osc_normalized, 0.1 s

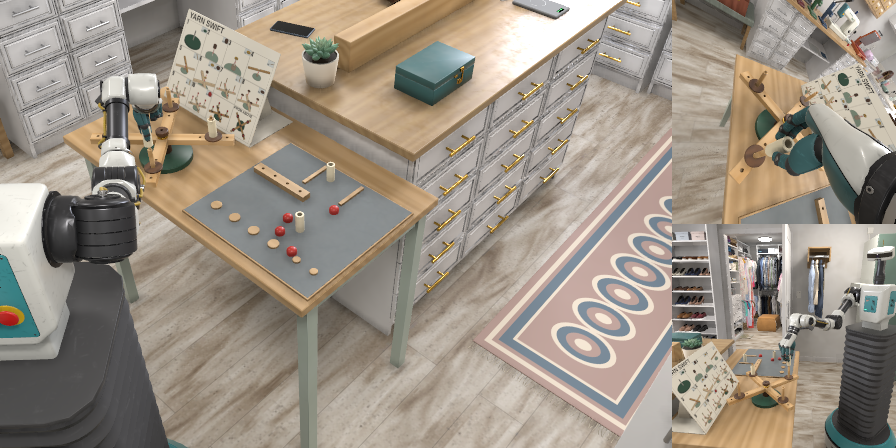R 703 -98 998, 0 0 -100, 96 27 0, 17, tips 15 30 124, 24 61 125, 6 61 125, -10 43 56, -22 42 51. Base. Camera -822 -507 2088, 73 -5 -69, -5 -100 2

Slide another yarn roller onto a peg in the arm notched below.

[0.000, 0.000, -0.035, 0.000, 0.000, 0.000, 0.95, 0.000, 0.000, 0.000, 0.000, 0.000, 0.000, 0.000, 0.000, 0.000, 0.000, 0.000, 0.000, 0.000, 0.000, 0.000, 0.000, 0.000, 0.000]
